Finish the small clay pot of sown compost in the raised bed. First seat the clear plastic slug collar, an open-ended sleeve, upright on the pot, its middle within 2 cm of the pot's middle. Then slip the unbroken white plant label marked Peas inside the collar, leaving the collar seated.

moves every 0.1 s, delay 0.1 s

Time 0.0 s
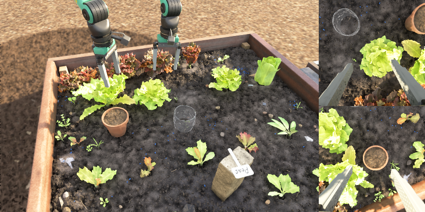C545 R455634422508600497469499405080e417533457 L504645454493599489402491484080e495538499

hold
B500501497
B498503491
B496506481
B494509470
B493513460
B492516451
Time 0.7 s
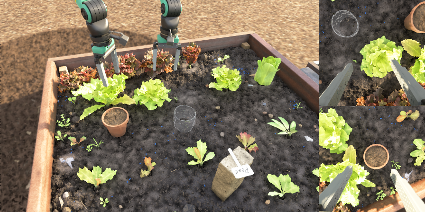C545 R453634424508600497464499407080e417533460 L504645453492599490401491488080e497538498

B491518443
B489521436
B488523429
B487525423
B487526419
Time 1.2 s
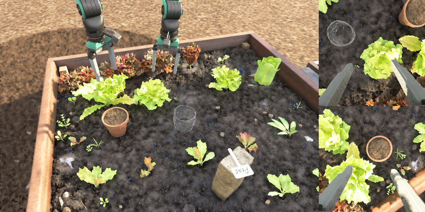C545 R447634430507600495446500416080e420533474 L503645449490599492401491509080e506538495

B487527416
B487528414
B486529412
B486528413
B486528415
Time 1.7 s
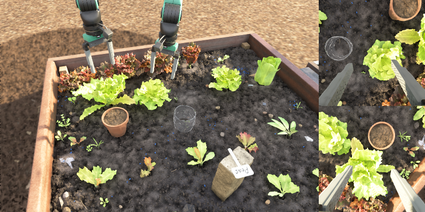C545 R442634442505600493424500435080e428533491 L501645443488599495408491538080e517538486

B487527418
B487525421
B488523426
B489521433
B490520441
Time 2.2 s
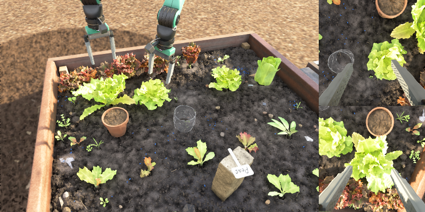C545 R440634454503600492409500460080e441533505 L497645438487599498422491562080e525538475

B492517449
B493514457
B494510466
B496507476
B498504487
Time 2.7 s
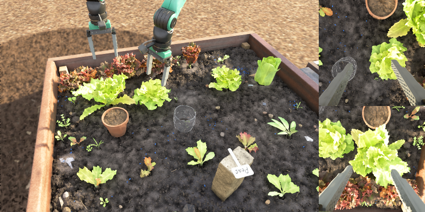C545 R441634461502600492403499476080e451533512 L494645436487599501434491575080e528538467

hold
hold
hold
hold
hold
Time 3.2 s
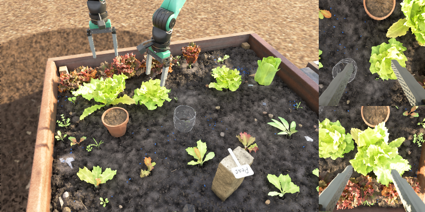C545 R441634462501600492402499478080e452533512 L494645436487599501436491576080e528538466

R493500500498503501500 L504501499499503499460
R483500502496506501500 L509501499498507498460
R466500507492512503500 L518503498496515496460
R452499512488517504500 L525504498494521494500
R441496518485522507500 L531504497493526492471
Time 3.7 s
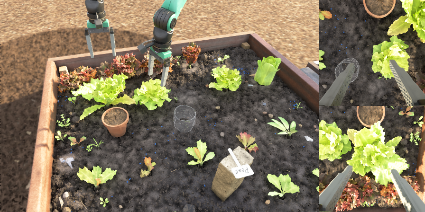C545 R437634463500599488401498483080e451534515 L496645435489599500441493580066e529538467

R436492524484525508500 L534504497492529490500
R435488531484526510500 L535503497493531489500
R436485536485526511500 L536503498493532488500
R439481541486526513500 L535501498494532488500
R442478545487526513500 L535501499495532488500
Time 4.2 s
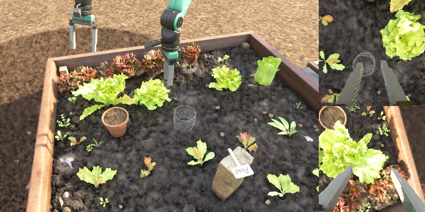C545 R414631472484594471402488516080e453537530 L508646434499600493475507597037e531538471

R448474549487526514500 L534500500496532488500
R452471553488526515500 L533499500497531487500
R457468556489526516500 L532498501498531487500
R462465559491525516500 L532497501498531486500
R468463560492525516500 L531497502499531486500
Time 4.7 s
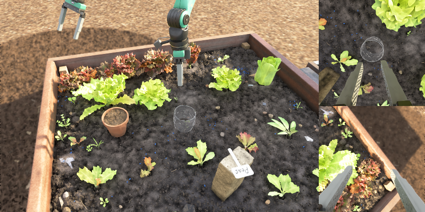C545 R394621491457584466416478550080e463538542 L521646434510598485519513597037e534538476

R473460561493524516500 L530496502500531486500
R479459561494524516500 L528496502501530486500
R483460558495522515500 L526495502501528487500
R489466549497518512500 L521496502501523489500
R493474537498514509500 L515497502501517491500
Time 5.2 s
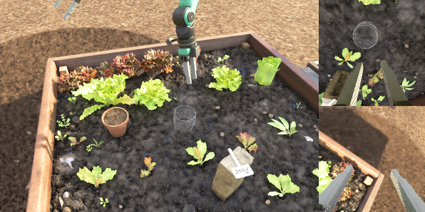C545 R384606513432569476442469575080e477536545 L533645435520596479558506581037e536537481

R496484523499508506500 L509498501501510494500
hold
L502499500500502499500
L500500500
hold
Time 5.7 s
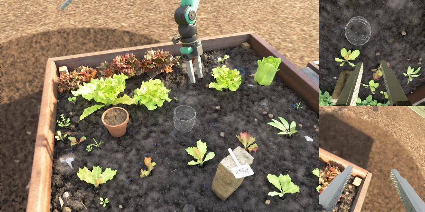C545 R382599523424563483454467582080e483534543 L537644435525594476570500571037e537537482

hold
hold
R500503500e500503501 L500503500e500504500
R500510500e500510501 L500509500e500510500
R500518500e500518501 L500518500e500518500
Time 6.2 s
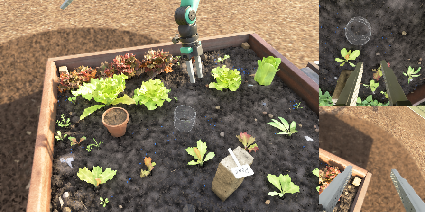C545 R382600523424563483454466582080e483534543 L537645435524594476570500571037e537537482

R500526500e499525501 L500526500e499525498
R500533500e498529501 L500534500e497529494
R500535500e497530501 L500535500e497530494
R500533500e498530501 L500533500e498530496
R500530500e499529501 L500530500e499529499
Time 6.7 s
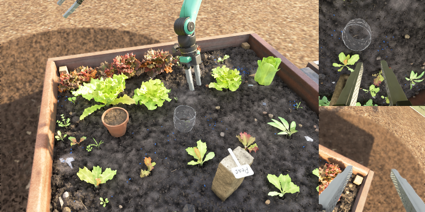C545 R382611523424563483454466582080e483543543 L537656435524594476570500571037e536546481

R500528500e500529501 L500529500e500529500
R500528500e500529501 L500529500e500529500
R500528500e500529501 L500528500e500529501
R500529500e500529501 L500528500e500529500
R500529500e500529501 L500528500e500529500
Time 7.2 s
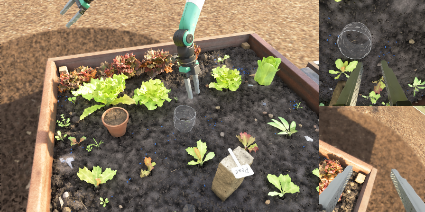C545 R382622523424563483454466582080e482554543 L537667435524594476570500571037e536557481

R500529500e500529501 L500529500e500529500
R500528500e500529501 L500528500e500529501
R500525500e501528501 L500526500e501528503
R500519500e503526501 L500520500e503525507
R500512500 Le503517507
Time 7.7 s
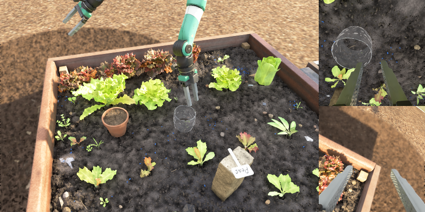C545 R382633523424563483454466582080e482565543 L537678435524594476570500571037e536568481

hold
hold
R500501500
hold
hold
hold
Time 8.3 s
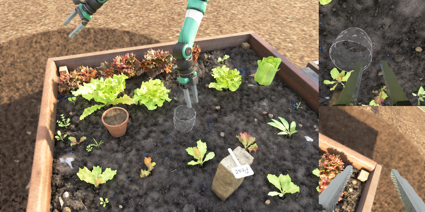C545 R382635523424563483454466582080e483570544 L537680435524594476570500571037e537573483

L500504500
L500508500
L500514500
L500519500
L500523500
L500523500
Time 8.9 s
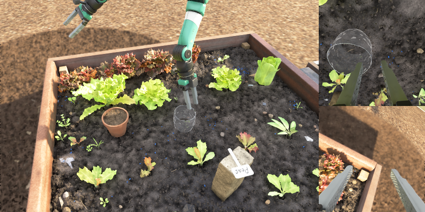C545 R382635523424563483454466582080e483570544 L537683435524594476570500571037e535573479

L499518500
L499513501
hold
hold
hold
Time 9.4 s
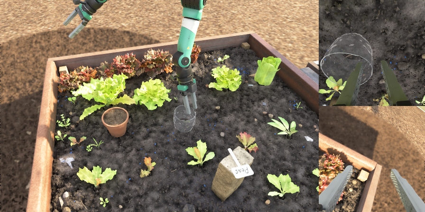C545 R382635523424563483454466582080e483570544 L537690435524594476570500571037e530574468

hold
hold
L500500500501500500497
hold
hold
L500500500500500500497
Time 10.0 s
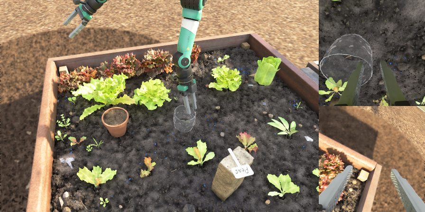C545 R382635523424563483454466582080e483570544 L537690435524594476570500571034e529574467

hold
L500500500500500500497
hold
L500500500500500500497
hold
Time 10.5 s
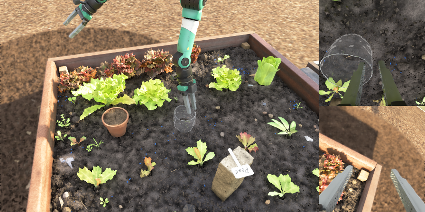C545 R382635523424563483454466582080e483570544 L537690435524594476570500571028e529574467

L500500500500500500497
hold
L500500500500500500497
hold
L500500500500500500497
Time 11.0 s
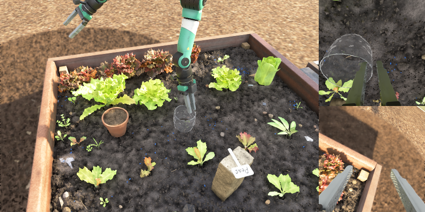C545 R382635523424563483454466582080e483570544 L537690435524594476570500571019e529574467

hold
L500500500500500500497
hold
L500500500500500500497
hold
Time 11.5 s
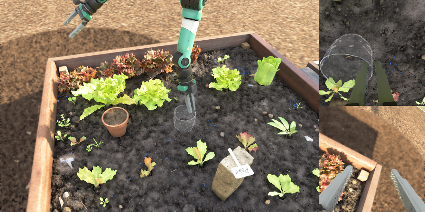C545 R382635523424563483454466582080e483570544 L537690435524594476570500571013e529574467

L500500500500500500497
hold
L500500500500500500497
hold
hold
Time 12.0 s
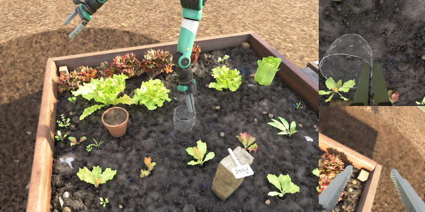C545 R382635523424563483454466582080e483570544 L537690435524594476570500571004e529574467

L500500500500500500507
L501497499499500500500
L501493499498500499500
L501483498
L499472496498501499500
L493461490497504500500
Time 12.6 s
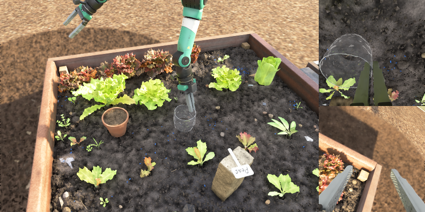C545 R382635523424563483454466582080e483570544 L537689435525594475570500571005e531574471

L486454483497508501500
L475451473496515501500
L466450466495520501500
L457453462495525501500
L450457462495528502500
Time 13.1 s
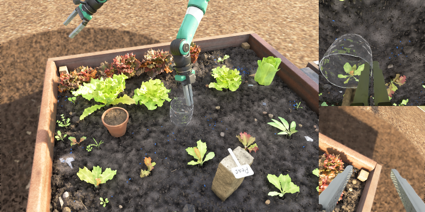C545 R382635523424563483454466582080e483570544 L531672428521593469578503562005e540572485

L443463464495531503500
L438468466494532504500
L433473470495534503500
L430479474496535502500
L427486479498537500500
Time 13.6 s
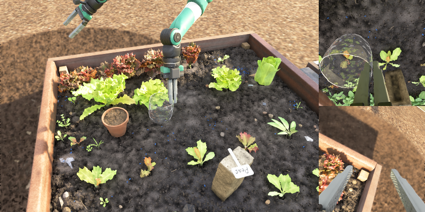C545 R382635523424563483454466582080e483570544 L509658414503591458596509526005e541572482

L426493484500538498500
L425501490502539495500
L426507496503539493500
L429513501504537492500
L434516504505534492500
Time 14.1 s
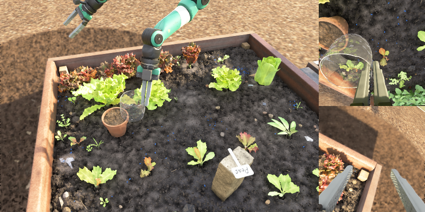C545 R382635523424563483454466582080e483570544 L481655408485591461597505476005e531574470

L447514505505527494500
L461511504504520496500
L477506503
L490503501501506499500
hold
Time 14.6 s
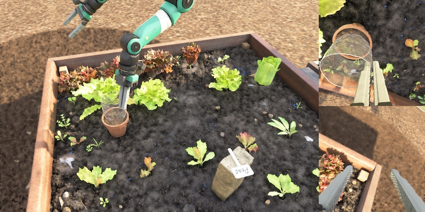C545 R382635523424563483454466582080e483570544 L461660410481594471583500444005e515572459

hold
L500500500
hold
L500501500
L500503500501500501500
L499506500503500503500
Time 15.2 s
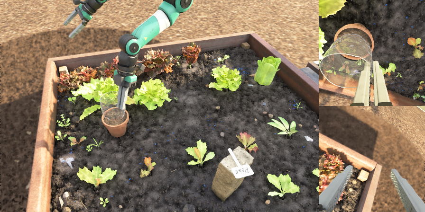C545 R382635523424563483454466582080e483570544 L460660410480594472582500442005e514571458

L499511500505501505500
L500514499506501506500
L502513498505501506500
L504511497
L505507497
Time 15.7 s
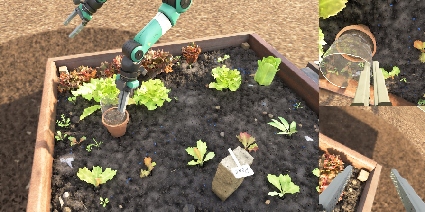C545 R382635523424563483454466582080e483570544 L460665410474594478581509442005e513571455

L506505497
L504503498499500499500
L503502499498499497500
L501502500497500495500
L499501501496500493500
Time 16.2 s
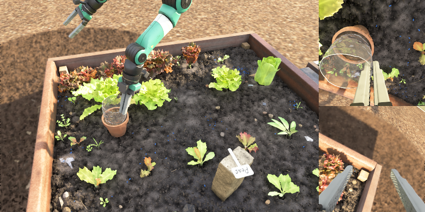C545 R382635523424563483454466582080e483570544 L461666409474594478581508442005e513570454

L498501502495500492500
L498501502494500492500
L497501503494500492500
L497501502494500492500
L498500502496500494507
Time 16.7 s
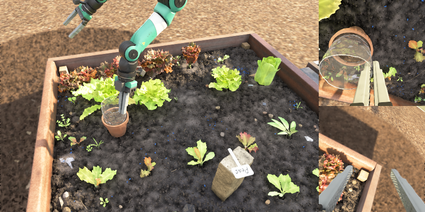C545 R382635523424563483454466582080e483570544 L460667410483594471581496442005e509569454

L499500501497500495500
L499500501
hold
hold
hold
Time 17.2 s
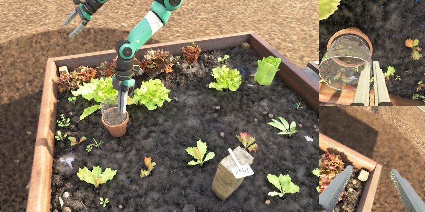C545 R382635523424563483454466582080e483570544 L460667410488594468581490442005e506568454

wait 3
L500500500500500500528
hold
hold
L500500500
hold
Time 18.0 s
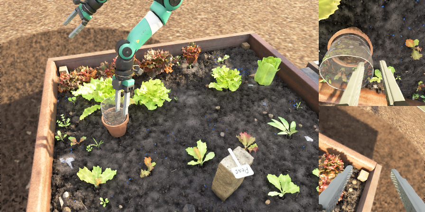C545 R382635523424563483454466582080e483570544 L460667410488594468581490442033e506568454

hold
L499498500
L499493499499500500500
L500485497498499502500
L502475494497499504500
L509471485496497506500
